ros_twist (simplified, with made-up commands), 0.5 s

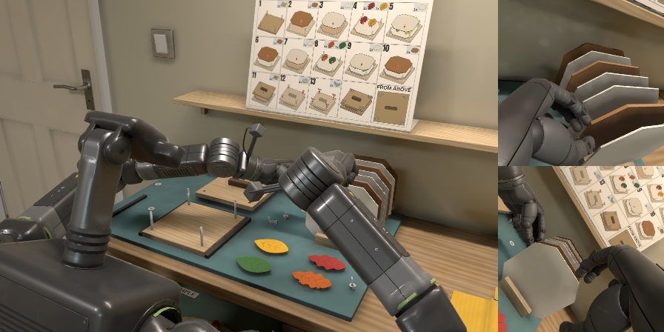R 493 -281 201, 56 -15 -82, 80 36 48, 60, tips 15 9 125, 24 84 125, 7 84 125, -10 41 66, -21 39 59. L 646 -174 116, -1 -84 -54, -100 1 0, 12, tips 15 -33 124, 23 -60 125, 6 -61 125, -10 -40 66, -22 -39 60. Base. Camera -238 -512 578, 80 46 -39, 49 -87 -1

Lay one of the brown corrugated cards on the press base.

right_twist: {linear: {x: -0.092, y: 0.028, z: -0.068}, angular: {x: 0.43, y: 0.99, z: -0.57}}
right_gripper: {position: 0.060}
right_thumb: {thumb_x: 0.000, thumb_y: 0.000, thumb_z: 0.000}
right_index: {index_x: 0.000, index_y: 0.000, index_z: 0.000}
right_middle: {middle_x: 0.000, middle_y: 0.000, middle_z: 0.000}
right_ring: {ring_x: 0.000, ring_y: 0.000, ring_z: 0.000}
right_little: {little_x: 0.000, little_y: 0.000, little_z: 0.000}
left_twist: {linear: {x: 0.000, y: -0.017, z: -0.003}, angular: {x: 0.00, y: 0.00, z: 0.00}}
left_gripper: {position: 0.012}
left_thumb: {thumb_x: 0.000, thumb_y: 0.000, thumb_z: 0.000}
left_index: {index_x: 0.000, index_y: 0.000, index_z: 0.000}
left_middle: {middle_x: 0.000, middle_y: 0.000, middle_z: 0.000}
left_ring: {ring_x: 0.000, ring_y: 0.000, ring_z: 0.000}
left_little: {little_x: 0.000, little_y: 0.000, little_z: 0.000}
cmd_vel: {linear: {x: 0.000, y: 0.000}, angular: {z: 0.000}}
